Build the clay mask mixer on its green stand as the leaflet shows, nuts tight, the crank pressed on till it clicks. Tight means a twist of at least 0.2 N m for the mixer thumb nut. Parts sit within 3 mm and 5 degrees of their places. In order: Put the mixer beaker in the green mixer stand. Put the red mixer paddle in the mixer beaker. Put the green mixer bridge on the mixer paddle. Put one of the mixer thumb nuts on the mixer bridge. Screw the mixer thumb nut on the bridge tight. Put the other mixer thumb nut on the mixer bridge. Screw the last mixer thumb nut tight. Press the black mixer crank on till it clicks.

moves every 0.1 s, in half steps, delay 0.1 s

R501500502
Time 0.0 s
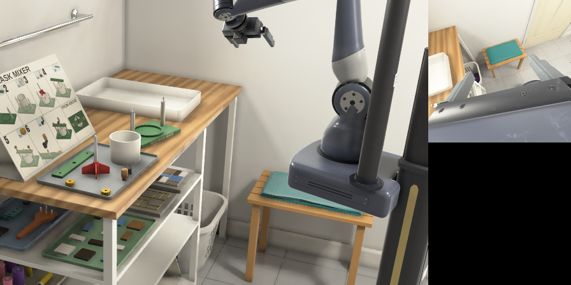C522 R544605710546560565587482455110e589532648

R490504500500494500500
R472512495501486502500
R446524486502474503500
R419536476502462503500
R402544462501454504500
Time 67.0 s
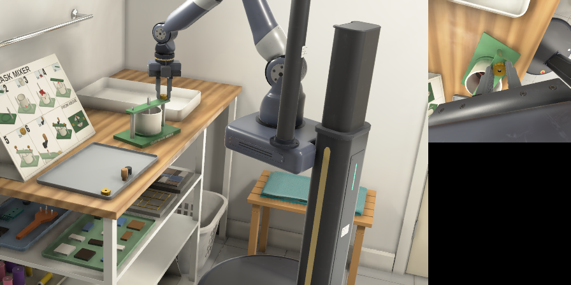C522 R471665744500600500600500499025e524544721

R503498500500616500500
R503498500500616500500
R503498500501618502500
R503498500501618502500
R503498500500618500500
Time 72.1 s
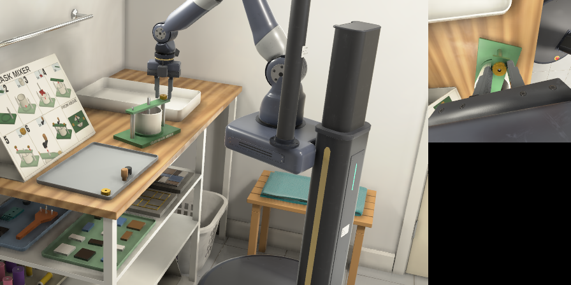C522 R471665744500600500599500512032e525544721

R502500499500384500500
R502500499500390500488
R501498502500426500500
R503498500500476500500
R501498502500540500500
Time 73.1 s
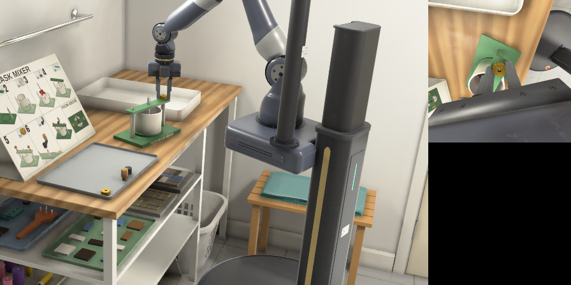C522 R471665744500600500599500489025e524544721

R503498500500618500500
R503498500500616500500
R503498500500618500500
R503498500500616500500
R503498500500616500500
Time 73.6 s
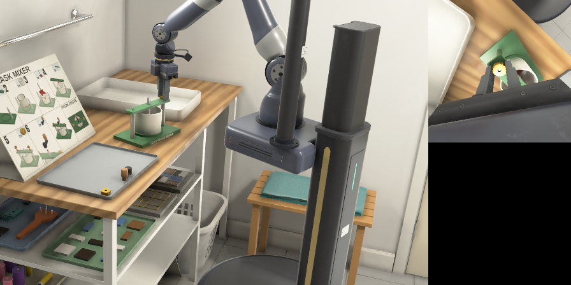C522 R471665744500600500535500406025e524544721

R503498500502616499500
R503498500502616499500
R504498499500616500500
R504498499501618502500
R504498499501616502500
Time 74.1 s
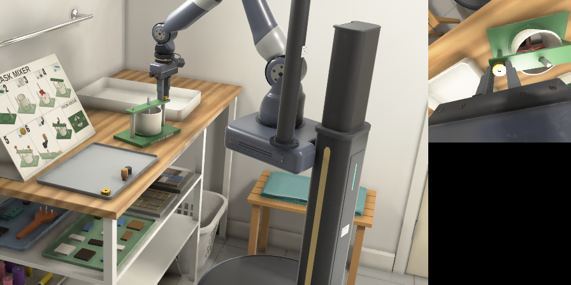C522 R471665744500600500432500427025e524544721

R504496499500616500500
R503496498500618500500
R503496498500618500500
R502496499500618500500
R502496499500616500500
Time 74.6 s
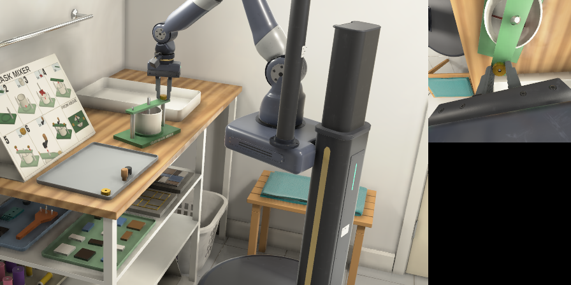C522 R471665745500600500404500527025e524544721

R502496499501616502500
R502496499501616502500
R502496499501618502500
R502496499500616500500
R502496499500608500510
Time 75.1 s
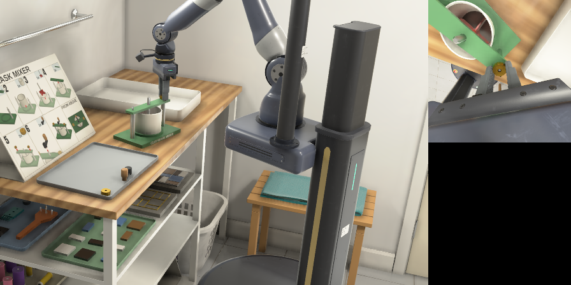C522 R471665744501600500480500598025e524544721

R502496499501572502507
R502496499501532502500
R503500500500510500500
hold
hold
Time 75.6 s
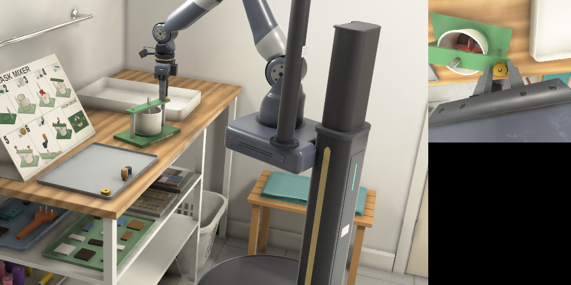C522 R471665744500600500514500599032e524544721

R502498499500500500500
hold
hold
hold
R503498500500450500500
R503498500500402500500
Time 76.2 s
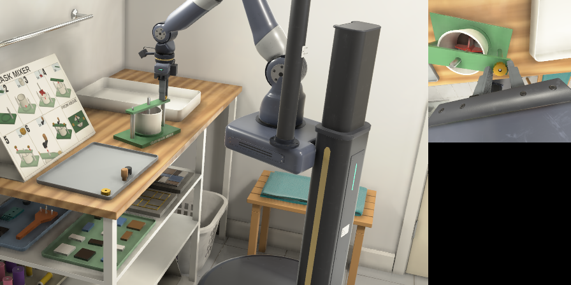C522 R471665744500600500500500600032e524544721

R503500500500384500500
R501500502500384500500
R501498502499382498500
R503498500499382498500
R503500500498382501500
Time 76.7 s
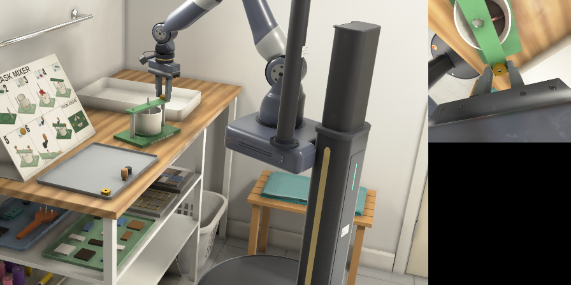C522 R471665744501600500411500545032e524544721

R502500499498384501500
R502498499500384500500
R502498499499382498500
R503498500499382498500
R501500502500384500500
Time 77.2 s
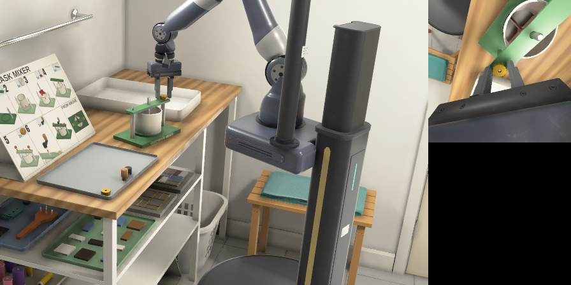C522 R471665744501600500420500440032e524544721

R501498502500382500500
R503498500500382500500
R503498500500382500500
R503500500500382500500
R502500499499382498500
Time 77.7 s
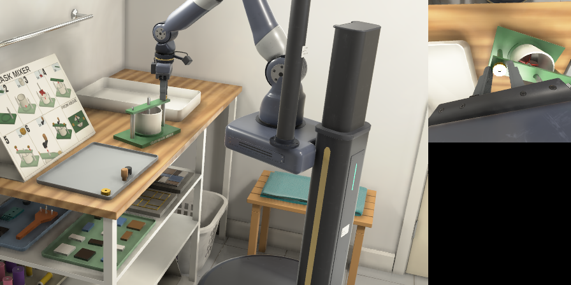C522 R471665744500600501518501402032e525544721

R502500499499382498500
R501498502500384500500
R503498500500384500500
R503498500500382500500
R502498499498382501500
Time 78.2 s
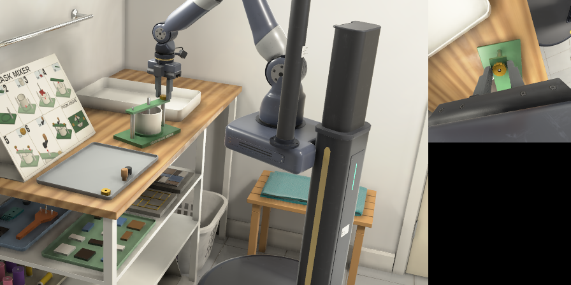C522 R471665744500600500596500472032e524544721

R503498500498382501500
R503500500500384500500
R500500500500384500500
R500498500500388500480
R503498500500432500500
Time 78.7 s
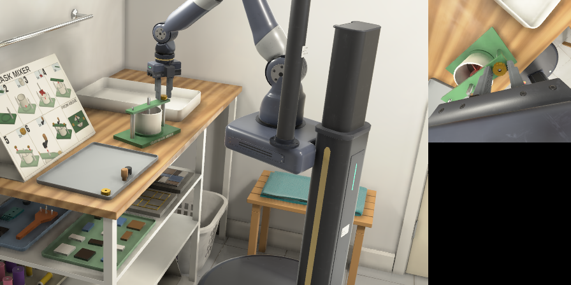C522 R471665744500600500570500572030e524544721

R503498500500476500500
hold
hold
hold
R503500500500540500500
R503500500500580500500
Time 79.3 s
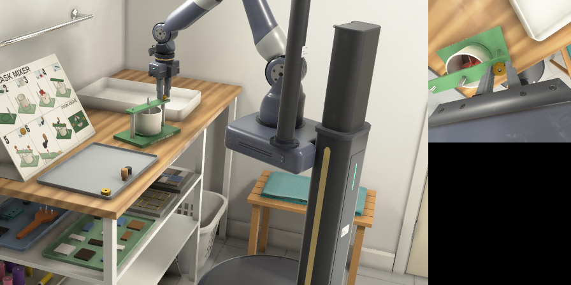C522 R471665744500600500565500576025e524544721

R503500500500596500500
R503500500500598500500
R503500500500598500500
R503500500500596500500
R503500500500598500500
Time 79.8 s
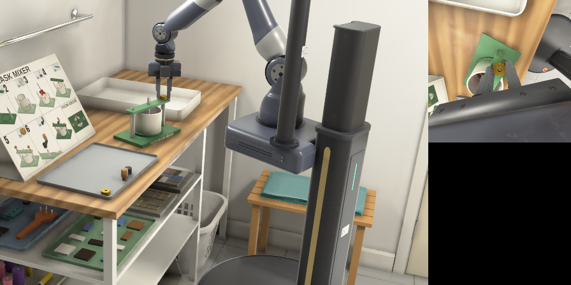C522 R471665744500600500600500498025e524544721

R503500500502598499500
R503498500502596499500
R503498500500596500500
R503498500501596502500
R503498500501598502500
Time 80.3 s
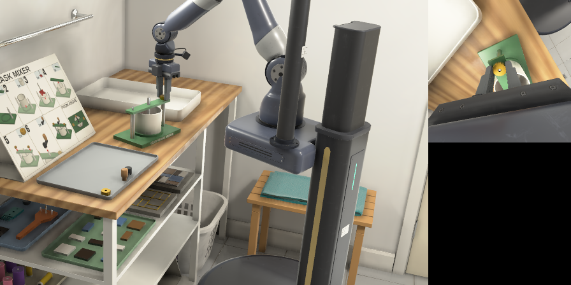C522 R471665744500600500559500419025e524544721

R503498500500596500500
R503498500500594500500
R503498500500574500500
R503498500500556500500
R503498500500546500500
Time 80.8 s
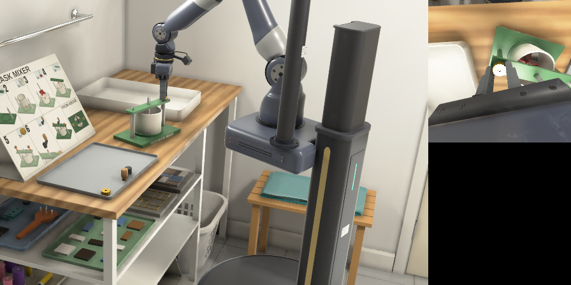C522 R471665744500600500484500401025e524544721

R503498500500544500500
R503498500500544500500
R503498500500542500500
R503498500500542500500
R503498500500544500500
